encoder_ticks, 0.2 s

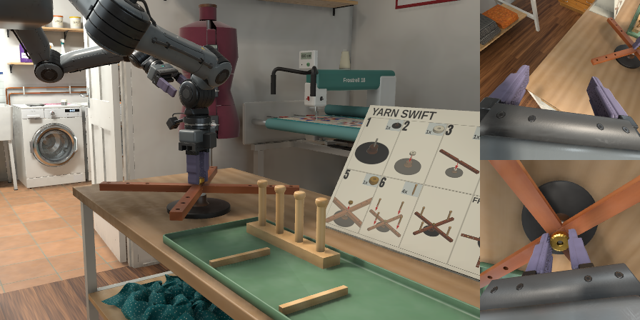R joints 13 56 -35 99 -77 -35 171, 350 -373 83, 0 0 -100, 88 48 0, 29. L joints 25 34 -27 103 -58 -16 -140, 538 83 286, 40 -72 -56, -90 -43 -9, 94. Torso joints 597. Base. Camera -208 -1422 331, 54 83 -17, 84 -55 0
2198,2691,1647,3177,1177,1650,3988,29,2327,2439,1745,3219,1389,1869,454,94,597,0,0,2048

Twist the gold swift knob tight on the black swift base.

2199,2691,1647,3177,1175,1651,3989,40,2327,2439,1745,3219,1389,1869,454,94,597,0,0,2048
